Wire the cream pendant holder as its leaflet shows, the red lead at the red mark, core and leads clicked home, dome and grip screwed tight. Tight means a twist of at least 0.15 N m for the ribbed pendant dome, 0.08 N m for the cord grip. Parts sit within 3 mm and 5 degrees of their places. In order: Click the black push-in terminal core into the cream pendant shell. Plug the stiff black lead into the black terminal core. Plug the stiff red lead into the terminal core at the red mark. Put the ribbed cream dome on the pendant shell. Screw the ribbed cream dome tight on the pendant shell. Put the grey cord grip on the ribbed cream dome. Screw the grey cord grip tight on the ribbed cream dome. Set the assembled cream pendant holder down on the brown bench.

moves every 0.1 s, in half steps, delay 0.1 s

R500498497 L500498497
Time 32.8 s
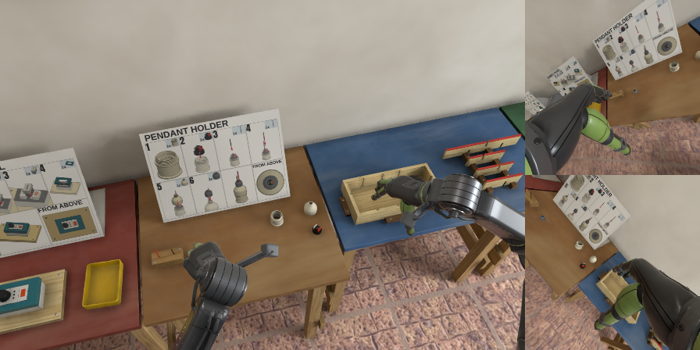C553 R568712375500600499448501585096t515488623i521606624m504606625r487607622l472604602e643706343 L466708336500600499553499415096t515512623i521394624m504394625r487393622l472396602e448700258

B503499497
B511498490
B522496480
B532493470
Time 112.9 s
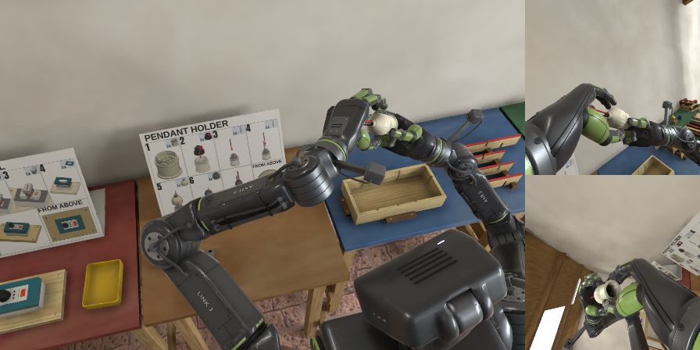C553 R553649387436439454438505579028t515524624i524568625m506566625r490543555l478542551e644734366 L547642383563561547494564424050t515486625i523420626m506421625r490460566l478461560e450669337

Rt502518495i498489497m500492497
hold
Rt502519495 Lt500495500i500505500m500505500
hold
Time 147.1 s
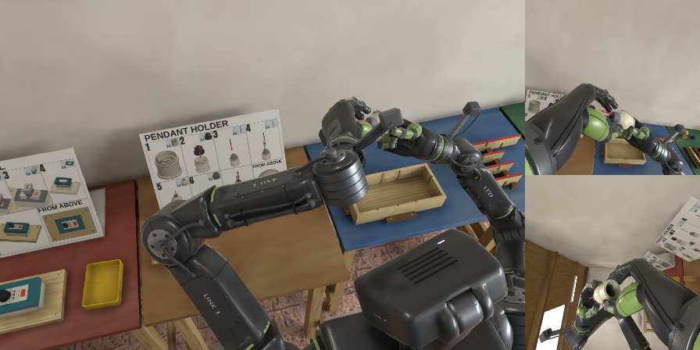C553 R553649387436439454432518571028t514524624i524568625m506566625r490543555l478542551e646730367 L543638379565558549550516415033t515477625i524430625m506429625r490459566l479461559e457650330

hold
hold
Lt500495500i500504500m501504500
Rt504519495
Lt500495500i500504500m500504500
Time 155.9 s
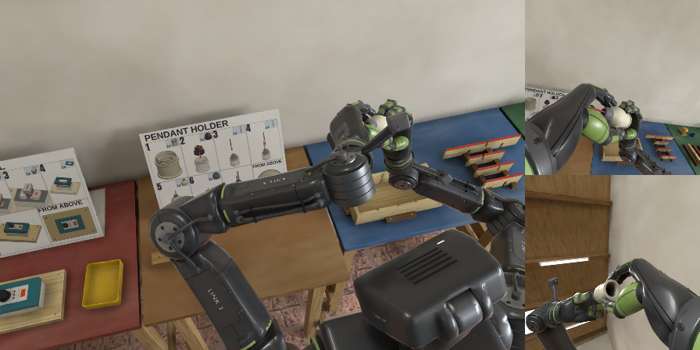C553 R553649387436439454521428566028t515524624i524568625m506566625r490543555l478542551e642722373 L547643381565559548550514414045t515483624i524424625m506423625r490460566l479461560e459651333

Lt500496500i500505500m500504500
Lt500497500i500499500m500504500
Lt500497500i500499500m500504500
Li500503500m500501500
Lt500489498i499508499m500504499r500500498l500499498
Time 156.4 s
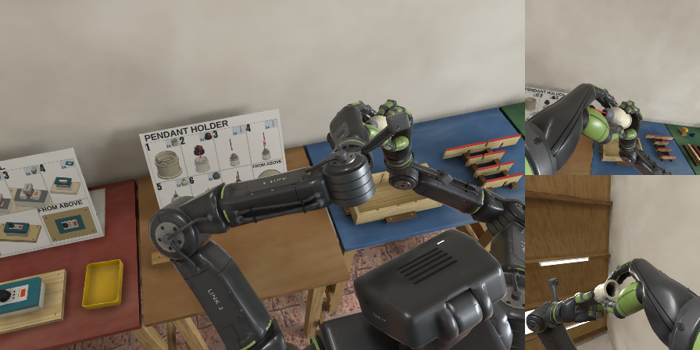C553 R553649387436439454521428566028t515524624i524568625m506566625r490543555l478542551e642722373 L547643381565559548550514414037t515479624i524427626m506427625r490460566l479461560e459651333

Lt501488497m500505498r500500497l501500497
Lt501487497i499508498m500507498r500500497l501500497
Lt501486497r500500497l501500497
Lt501485497i499510498m500509498r500500497
Lt501484497r500500497l500500498
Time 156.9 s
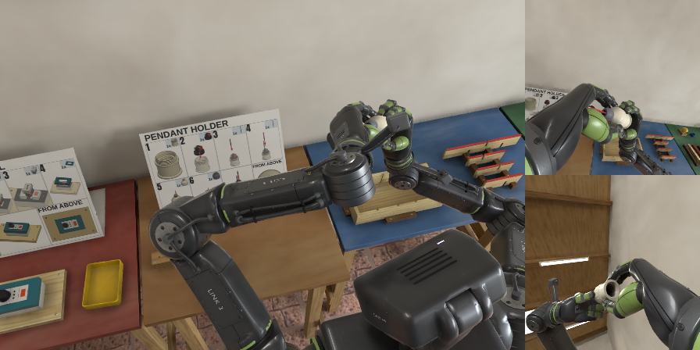C553 R553649387436439454521428566028t515524624i524568625m506566625r490543555l478542551e642722373 L547643381565559548550514414034t515477624i524429625m506428625r490460563l479461556e459651333

Rt502514497i498489497m500496499 Lm500509497r500500497l500500498
Rt501505499i499496499m500499500 Lt501483496i499510498l500500498
Rt500499500i500501500m500501500 Lr500499497l500499498
Rt500497500i500503500m500503500 Ll500499498
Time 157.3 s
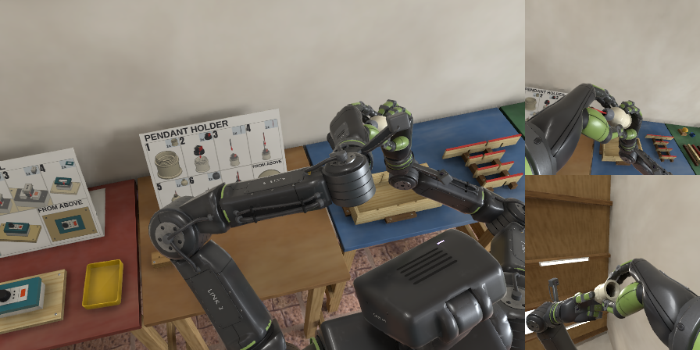C553 R553649387436439454521428566028t515524624i524568625m506566625r490543555l478542551e642722373 L547643381565559548550514414033t515477624i524429625m506428625r490460560l479461554e459651333

Rt500496500i500505500m500505500
Rt500488500i500513500m500515500r500500503l500498504 Lr499499499l500499499
Rt500490500i500510500m500512500r500499504l500499503
Rt500494500r500498507l501498506
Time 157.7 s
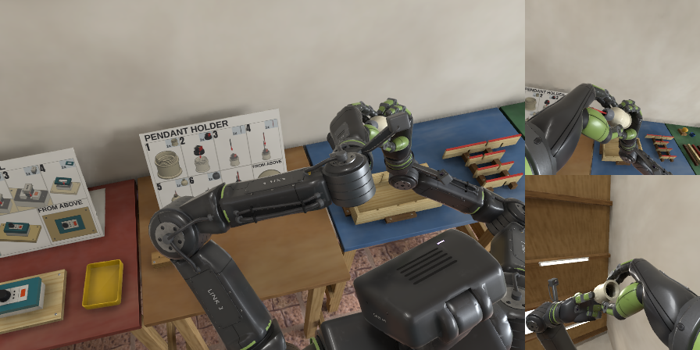C553 R553649387436439454521428566042t515517624i524575626m506573625r490542556l478541551e642722373 L547643381565559548550514414033t515477624i524429625m506428625r490459557l479459552e459651333

Rt500499500i499501500r500499504l500499503 Lt502482496r500498499l500499499
Rt500501500r500500504l500500503
R503500500r500500502l500500502
R516512509r500500502 L493492493
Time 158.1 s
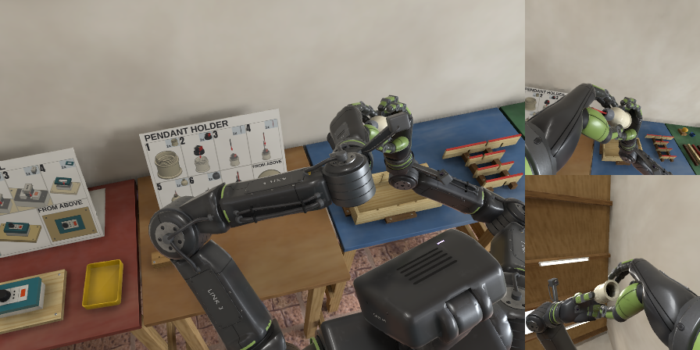C553 R553649387436439454521428566054t515511624i524581625m506581625r490541562l478539556e642722374 L547643381565559548550514414033t515477624i524429625m506428625r490458556l478458551e459651333

R530526520r500500502 L484486488
R542538529l501500501 L475476479
R548544531r500499501e538496478 L465470473
R545542529r500499501e532494481 L455480474499502504500
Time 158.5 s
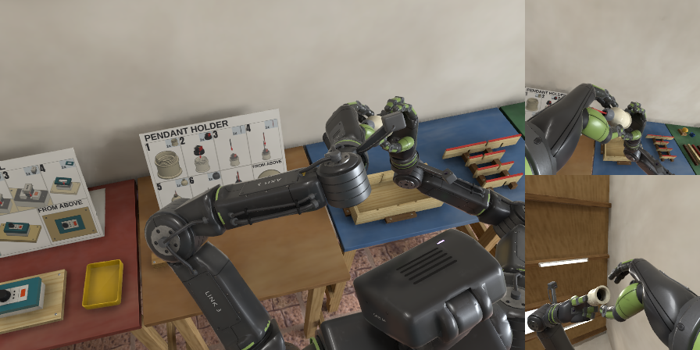C553 R558654391436439454521428566054t515512624i523581625m506581625r490541565l478539558e647723371 L544640379565559548549514414033t515477624i524429625m506428625r490457556l478458551e457651331

R536532523l500500501 L450502483496504507500
R519518512 L453542503493506513500e460532487
L459578519492508517500e460544495
L467596529492508520500
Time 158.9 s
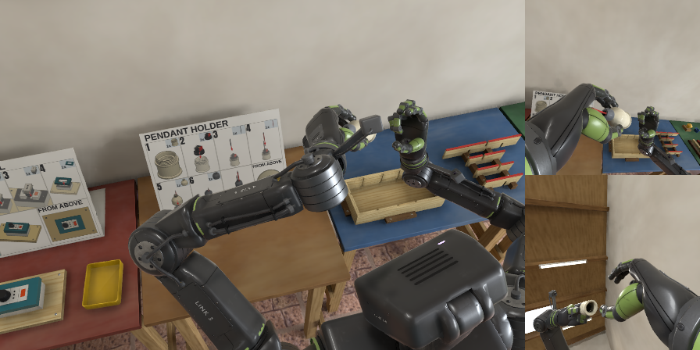C553 R566662396436439454521428566054t515512624i523581625m506581625r490540566l479539560e652722367 L534642376563564544546515413033t515477624i524429625m506428625r490457556l478458551e450654327

L470596529492508520500
L472596529491508519500t503480494i498511497m500509497
L472596529491508519500t503478494i498512497m500510497
L474596528492508520500
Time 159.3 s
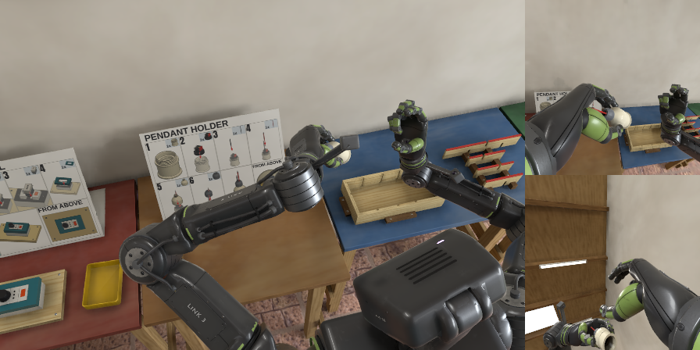C553 R566662397436439454521428566054t515512624i523581625m506581625r490540566l479539560e652722367 L527664383555575536539515409033t515477624i524429625m506428625r490457556l478458551e443666328

L472596529492508520500e480542498
L471596530492508520500
L472596529492508520500
L472598529492508520500
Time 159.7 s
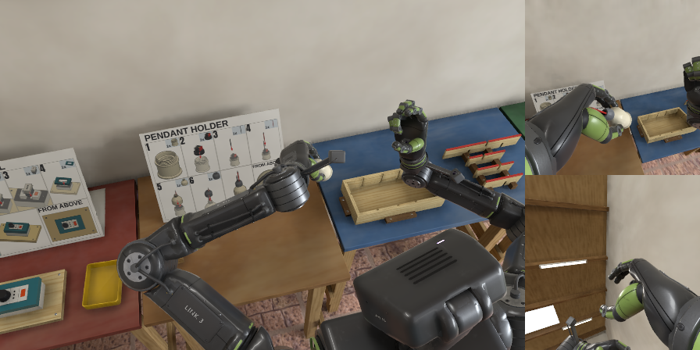C553 R566662396436439454521428566054t515512624i523581625m506581625r490540566l479539560e652722367 L521686389546585527531514406033t516477624i524429625m506428625r490457556l478458551e439675328

L472596529492508517500
L472598529491508519500e494538503
L472596529492508520500e499532504
L474598530493508519500e502534507
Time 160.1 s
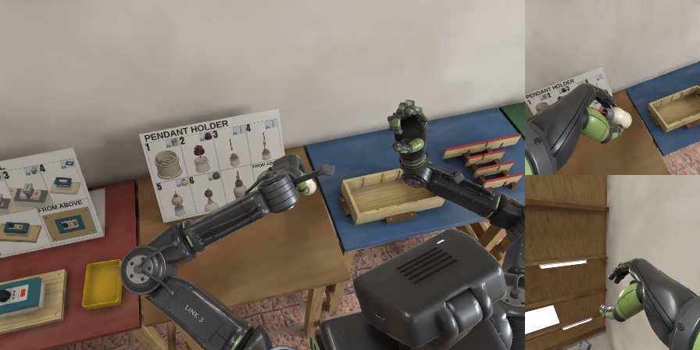C553 R566662396436439454521428566054t515512624i523581625m506581625r490540566l479539560e652722367 L515705395536591520524511404033t516477624i524429625m506428625r490457556l478458551e437685329

L474598530493508519500
L474598530492508520500
L474598530492508520500
L474598530492508520500
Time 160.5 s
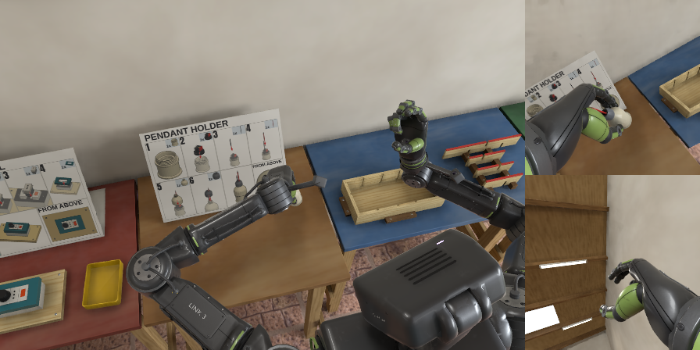C553 R566662396436439454521428566054t515512624i523581625m506581625r490540566l479539560e652722367 L508730403522597511515508401033t516477624i524429625m506428625r490457556l478458551e437693330

L474598528492508520500e516532518
Re500498500 L474598528493508519500e516528518
L477596528495508517500e519532518
L482582519495506514500e517532517
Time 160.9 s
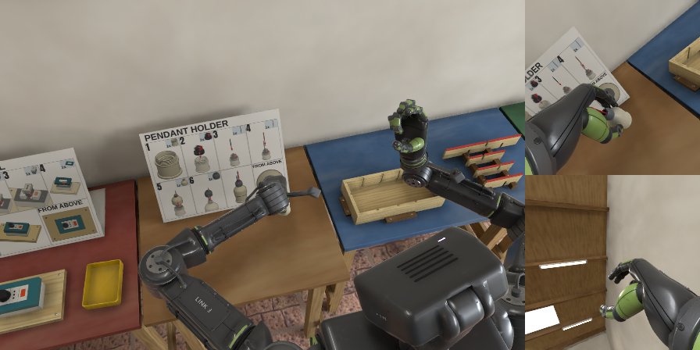C553 R566662396436439454521428566054t515512624i523581625m506581625r490540566l479539560e652721367 L502752409507600503508503400033t516477624i524429625m506429625r490457556l478458551e440699334

L489558514497504509500e513520512
L493548504
L497530500
L500514497
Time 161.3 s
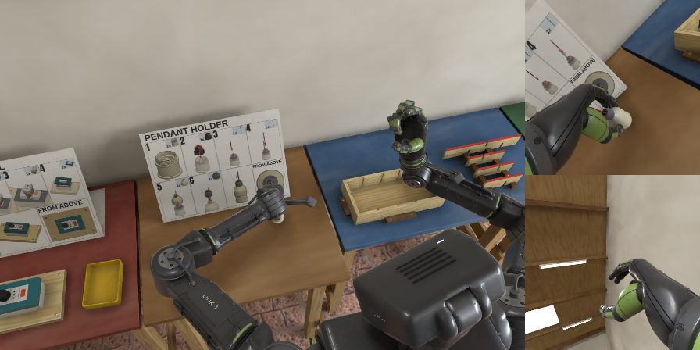C553 R566662397436439454521428566054t515512624i523581625m506581625r490540566l479539560e652722367 L498767413500600500504500400033t516477624i524429625m506429625r490457556l478458551e443705337

hold
hold
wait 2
L499498499
L499502499501500501500
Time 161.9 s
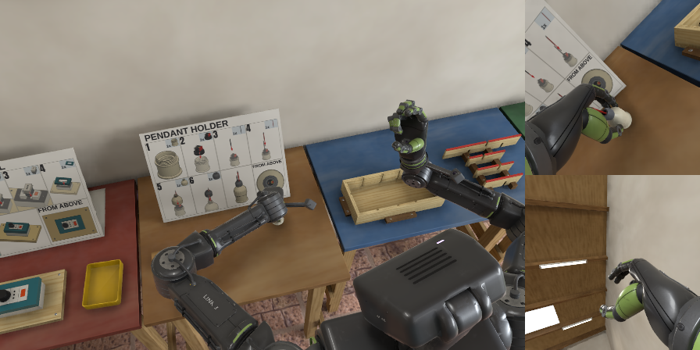C553 R566662396436439454521428566054t515512624i523581625m506581625r490540566l479539560e652722367 L498769413501600500505500400033t516477624i524429625m506429625r490457556l478458551e443707337

L500504497500500503500
L503506497t501478494
L501506499
L500506497
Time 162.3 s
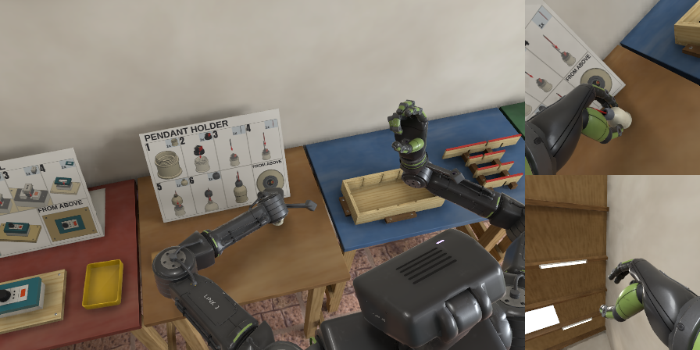C553 R566662396436439454521428566054t515512624i523581625m506581625r490540566l479539560e652722367 L498770413499600500505500400033t516477624i524429625m506429625r490457556l478458551e444707337

L500504497
L500498497
hold
hold
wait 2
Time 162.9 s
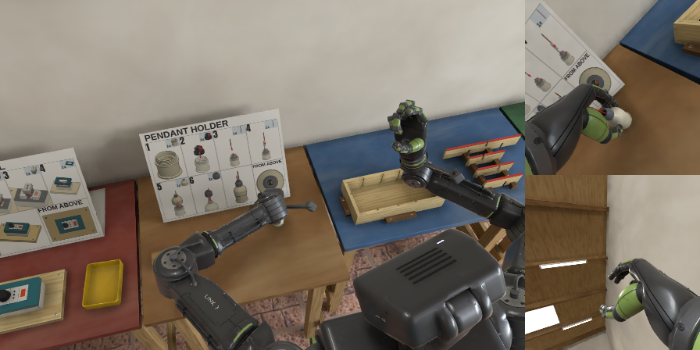C553 R566662396436439454521428566054t515512624i523581625m506581625r490540566l479539560e652722367 L498771413499600500505500400033t515477624i524430625m506428625r490457556l478458551e444708337

hold
Lt502480495i498511498
Lt501491498i499505499m500504499
Lt500501500i500499500m500499500
Lt500503500i500498500m500498500
Lt500504500i500496500m500496500
Lt500510500i500490500m500490500r500501502l500501501
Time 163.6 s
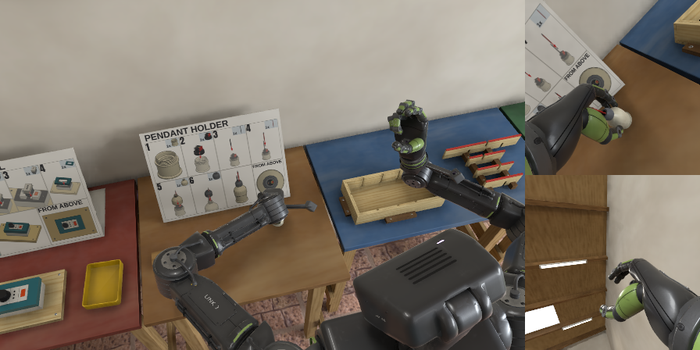C553 R566662396436439454521428566054t515512624i523581625m506581625r490540566l479539560e652722367 L498771413499600500505500400038t515479624i524427626m506426625r490457556l478458551e444708337

Lt500508500r500502506l501502505
Li500495500m500496500r500501505l500502504
Lr500501503l501501506
Lr500500502
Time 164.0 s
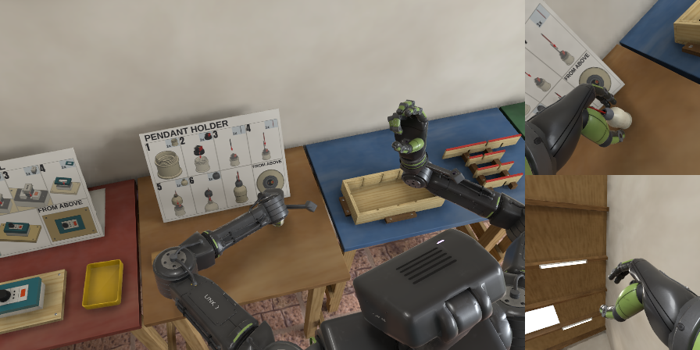C553 R566662396436439454521428566054t515512624i523581625m506581625r490540566l479539560e652722367 L498771413499600500505500400054t515487624i524418626m506418625r490459561l478460554e444708337

Lr500500502l501501504
Lr500500502l500500502
Lr500500502l500500501
L500482500r500500502
L500462500
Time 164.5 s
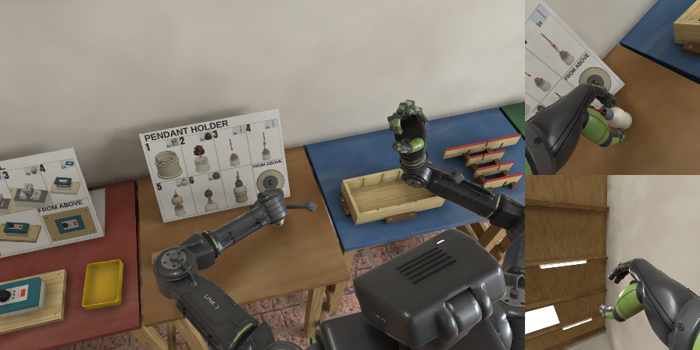C553 R566662396436439454521428566054t515512624i523581625m506581625r490540566l479539560e652722367 L498771413499600500505500400054t515488624i524419626m506418625r490459564l479461559e444708337

L500438497r500501501
L500420497r500501501
L500404497
Re500500500 L501396496e499446501
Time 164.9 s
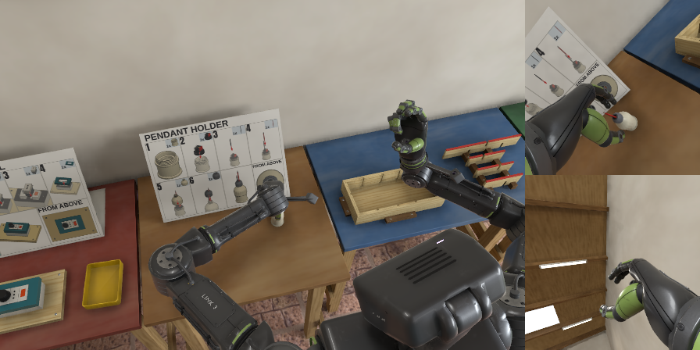C553 R566662396436439454521428566054t515512624i523581625m506581625r490540566l479539560e652722367 L499759413499600500505500400054t515488624i524419626m506418625r490460566l479461559e443702337

L509412476
L524434446
L531458427
L532478423
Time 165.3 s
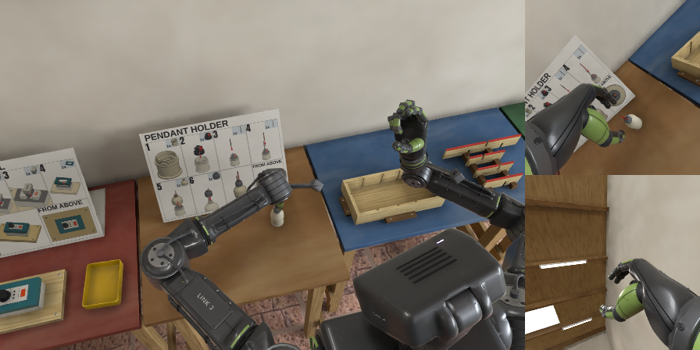C553 R566662396436439454521428566054t515512624i523581625m506581625r490540566l479539560e652722367 L500742409499600500504500400054t515488624i524419626m506418625r490460566l479461559e441693335

L523486447
L509484479
L501488499
L500494500
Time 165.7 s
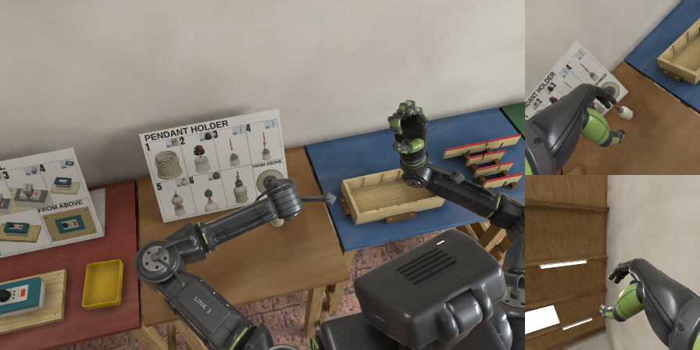C553 R566662396436439454521428566054t515512624i523581625m506581625r490540566l479539560e652722367 L506737396499600500504500400054t515488624i524419626m506418625r490460566l479461559e440691334

hold
hold
hold
hold
hold
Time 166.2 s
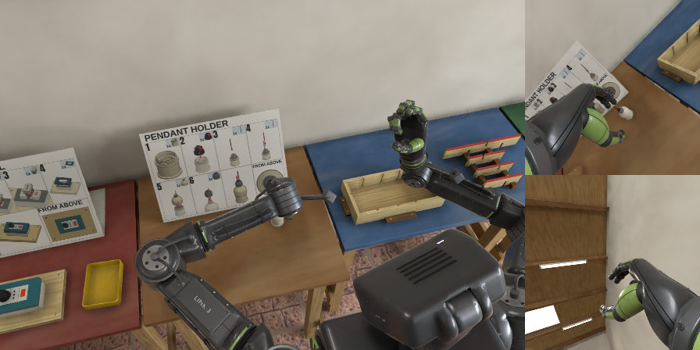C553 R566662396436439454521428566054t515512624i523581625m506581625r490540566l479539560e652722367 L506736397499600500504500400054t515488624i524419626m506418625r490460566l479461559e440691334

hold
hold
L500498500
hold
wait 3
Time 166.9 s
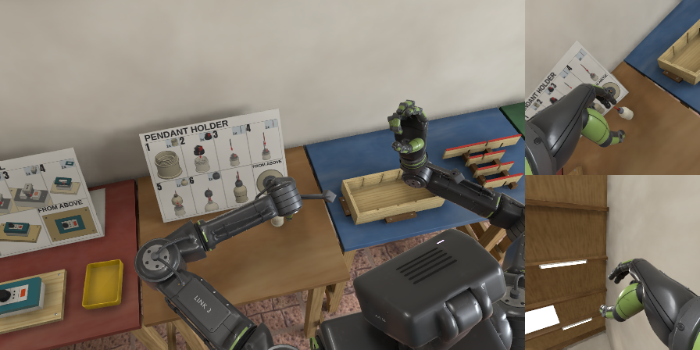C553 R566662396436439454521428566054t515512624i523581625m506581625r490540566l479539560e652722367 L506736397499600500504500400054t515488624i524419626m506418625r490460566l479461559e440691334

hold
hold
hold
hold
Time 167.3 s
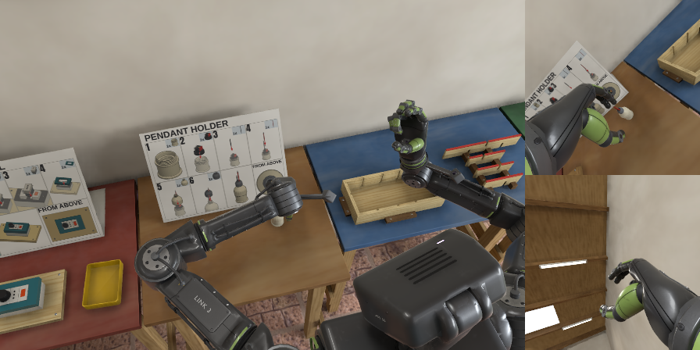C553 R566662396436439454521428566054t515512624i523581625m506581625r490540566l479539560e652722367 L506736397499600500504500400054t515488624i524419626m506418625r490460566l479461559e440691334

hold
hold
hold
hold
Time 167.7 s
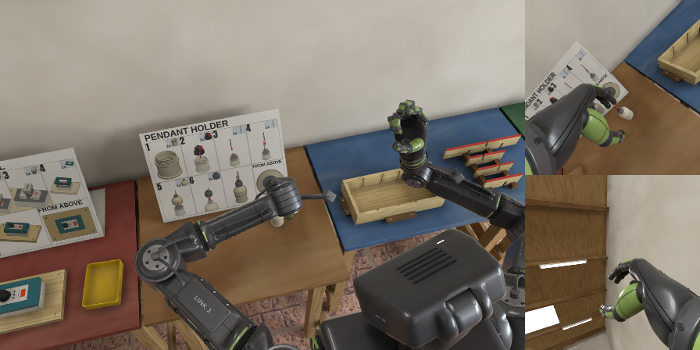C553 R566662396436439454521428566054t515512624i523581625m506581625r490540566l479539560e652722367 L506736397499600500504500400054t515488624i524419626m506418625r490460566l479461559e440691334

done
